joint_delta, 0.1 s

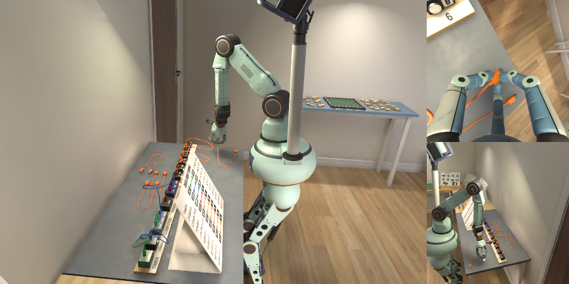R joints 28 40 138 43 -27 80, 285 -259 72, 10 -44 -89, -87 -47 14, 13, tips 0 -17 146, 10 6 144, -13 8 145. Torso joints 313. Base. Camera 175 1478 843, 7 -91 -41, -99 -10 4

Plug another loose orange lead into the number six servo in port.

R558466429413705418487t500505498i497498498m506494496 B500500500
